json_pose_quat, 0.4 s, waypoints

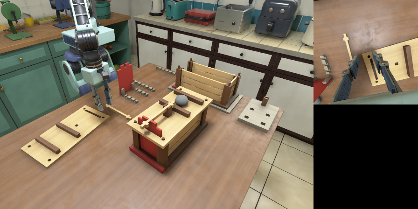R 584 -329 104, 7 2 -100, 11 -99 -1, 42. Base. Camera 1211 -726 625, -51 62 -60, 77 63 0
{"arm": {"position": [0.584, -0.329, 0.104], "rotation": [0.009, -0.998, -0.055, -0.037], "gripper": 0.042}, "base": [0.000, 0.000, 0.000]}

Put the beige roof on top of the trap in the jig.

{"arm": {"position": [0.527, -0.473, 0.078], "rotation": [0.005, -0.998, -0.069, -0.006]}}
